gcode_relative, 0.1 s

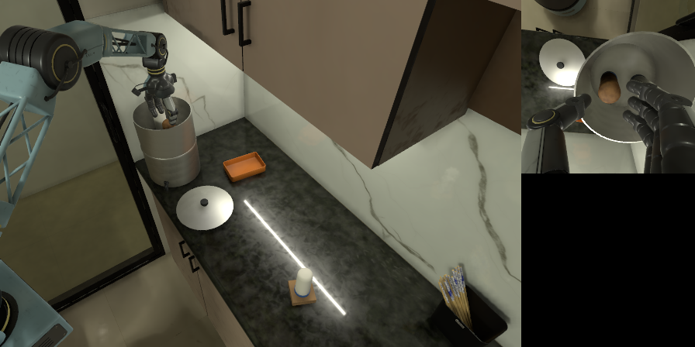R 866 285 340, 0 0 -100, 30 96 0, 64, tips 0 -41 176, 30 39 178, 0 46 178, -30 40 178. Camera 161 -621 1141, 58 39 -72, 56 -83 1

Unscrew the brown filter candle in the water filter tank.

G91 G1 X-0.5 Y0.1 Z-0.2 A0.0 B0.0 C-10.3 S60.7
M100 (middle) 0.0 -1.7 0.0
